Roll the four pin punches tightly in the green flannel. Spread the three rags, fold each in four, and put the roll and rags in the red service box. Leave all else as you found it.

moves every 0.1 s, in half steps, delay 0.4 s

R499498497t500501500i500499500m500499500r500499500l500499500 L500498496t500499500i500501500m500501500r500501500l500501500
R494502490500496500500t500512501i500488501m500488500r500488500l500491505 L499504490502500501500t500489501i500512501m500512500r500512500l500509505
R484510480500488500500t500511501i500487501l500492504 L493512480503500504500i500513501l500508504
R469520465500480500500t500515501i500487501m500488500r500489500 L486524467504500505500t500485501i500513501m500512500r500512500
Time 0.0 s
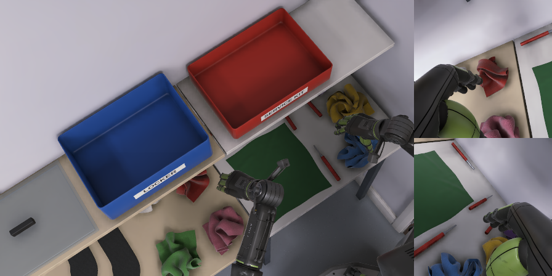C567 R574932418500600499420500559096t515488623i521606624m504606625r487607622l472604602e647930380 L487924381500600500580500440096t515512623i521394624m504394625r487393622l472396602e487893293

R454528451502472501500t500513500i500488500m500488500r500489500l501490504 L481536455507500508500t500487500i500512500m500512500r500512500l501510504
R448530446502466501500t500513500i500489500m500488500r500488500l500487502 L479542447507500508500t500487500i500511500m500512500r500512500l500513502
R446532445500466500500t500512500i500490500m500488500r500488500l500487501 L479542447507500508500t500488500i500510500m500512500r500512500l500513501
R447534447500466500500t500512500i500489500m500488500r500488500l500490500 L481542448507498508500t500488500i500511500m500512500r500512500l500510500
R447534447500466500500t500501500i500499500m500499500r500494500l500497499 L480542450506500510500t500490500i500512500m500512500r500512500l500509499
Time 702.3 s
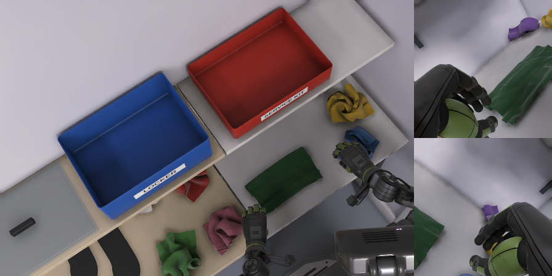C567 R565954411477591535451458576014t515532625i521561625m504562625r488562622l472564609e659937353 L501964368508586550504550414018t523466624i522432627m504435627r487437622l472436609e452927262

Lt490483486i501494494r500486489l498484488
Lt498500500i497507507m500501500r500495495l500494494
Lt498514510i491536523m499538518r500521512l501506504
Lt490528514i491570527m500587506r503570513l506540514
Lt477540510i494579514m502595470r506595479l515573495
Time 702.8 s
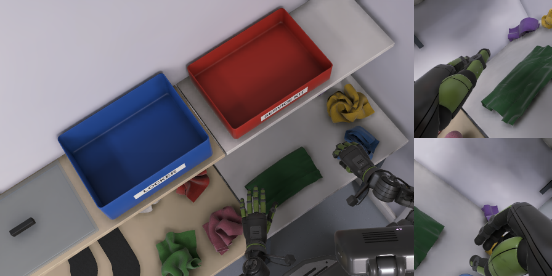C567 R565954411477591535451458576014t515532625i521561625m504562625r488562622l472564609e659937353 L501963368508586550504550414028t563401576i526362603m504354609r483364607l459387595e452927262

Lt466546496i499554502m503564450r507574453l516568468
Lt475532495i501524497m502522461r504531452l506540460
Lt486518495i500506499l505510472
Lt496504498i500503499m500501496r500500492l504500490
Lt497503498i500505498r500500497l502499495
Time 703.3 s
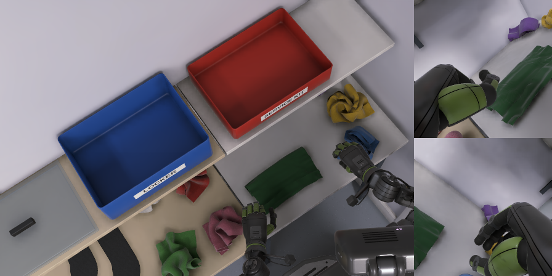C567 R565954411477591535451458576014t515532625i521561625m504562625r488562622l472564609e659937353 L501964368508586550504550414000t548422588i516423629m504435614r486429616l471422603e452927262

L497502501499506497500
L495506504497514496500l500500499
L492510507497522496500i500501500
L489512508497526496500
L487512507496528495500
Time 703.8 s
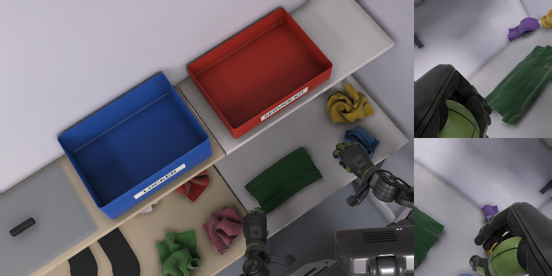C567 R565954411477591535451458576014t515532625i521561625m504562625r488562622l472564609e659937353 L501964368508586550504550414000t522454581i517451625m506457575r490460567l478461560e452927262

L489512508497530494500i500501500
L488514509497530494500
L488514509497530494500
L488512509496528495500
L491512509496528495500
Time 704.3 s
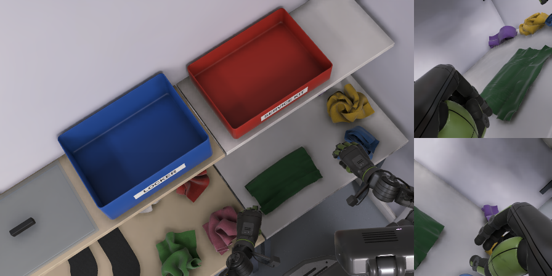C567 R565954411477591535451458576014t515532625i521561625m504562625r488562622l472564609e659937353 L499967370522587544486548413000t521456581i517452624m506457574r490460566l478461560e446919264

L489512508496530495500
L488512509497530494500
L490514510496530495500
L491514509496528495500
L493508505496522495500
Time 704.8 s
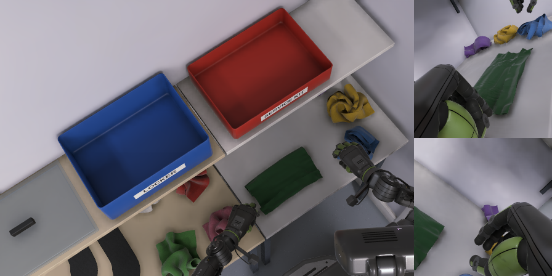C567 R565954411477591535451458576014t515532625i521561625m504562625r488562622l472564609e659937353 L496971372537587533465546419000t521456581i517452624m506457574r490460566l478461560e439906277

L496506503497516496500
L497502501498508499500
hold
L501498498
hold
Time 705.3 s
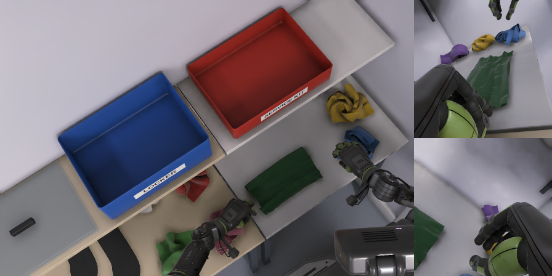C567 R565954411477591535451458576014t515532625i521561625m504562625r488562622l472564609e659937353 L494974373548586520449546427000t521456581i517452624m506457574r490460566l478461560e439899292

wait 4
L501498498
hold
hold
L508498502
L514498508
L520500513502502501500
L525502516
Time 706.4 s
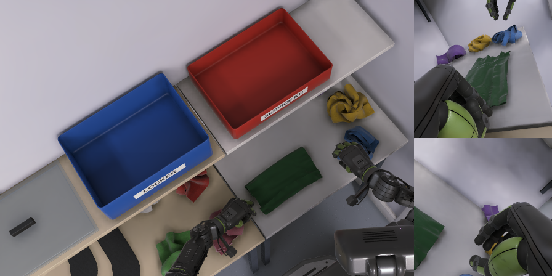C567 R565954411477591535451458576014t515532625i521561625m504562625r488562622l472564609e659937353 L493975374549586518447545429000t521456581i517452624m506457574r490460566l478461560e439899294

L522502514
L516500509
L507500504
hold
L501498498
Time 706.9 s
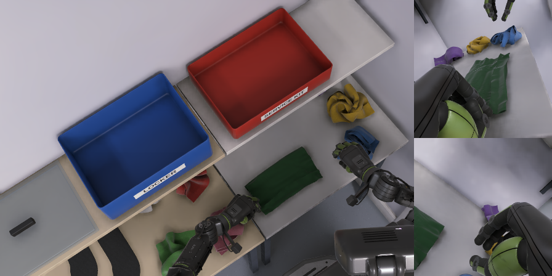C567 R565954411477591535451458576014t515532625i521561625m504562625r488562622l472564609e659937353 L498976377549586518446546430000t521456581i517452624m506457574r490460566l478461560e440900297

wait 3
L499500497
L499504497
L500504500
L500504500
L501504498
